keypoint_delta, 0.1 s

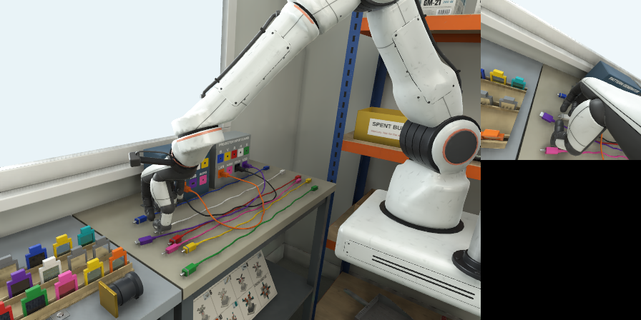R -181 385 674, -7 100 -4, -55 -1 84, 10, tips 24 44 155, 25 89 157, 9 62 105, -14 57 94, -30 56 85. Base. Camera 427, 2 30 95, 100 -6 0

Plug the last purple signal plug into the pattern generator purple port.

R497511499499501505503501496t500500500i501500499m500501500r500500500l500500500 B500500500
